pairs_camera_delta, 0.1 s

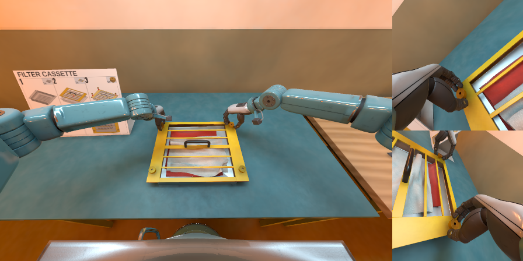R 171 -30 624, 1 64 77, -75 -51 43, 29, tips 15 25 124, 24 69 126, 7 69 125. L -166 -27 623, 0 65 76, 4 76 -65, 29, tips 15 -25 125, 24 -68 126, 6 -68 125. Base. Head 0 50. Camera 520, 0 -64 -77

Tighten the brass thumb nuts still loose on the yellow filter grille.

R: position x=-1 y=+0 z=+0 rotation rx=+0.0 ry=-11.9 rz=-14.2 grip=-1 thumb thumb_x=+0 thumb_y=+0 thumb_z=+0 index index_x=+0 index_y=+0 index_z=+0 middle middle_x=+0 middle_y=+0 middle_z=+0 | L: rotation rx=+0.0 ry=-11.6 rz=-13.8 grip=+1 thumb thumb_x=+0 thumb_y=+1 thumb_z=-1 index index_x=+0 index_y=+0 index_z=+0 middle middle_x=+0 middle_y=+0 middle_z=+0 | head pan=-0.2 tilt=+0.0
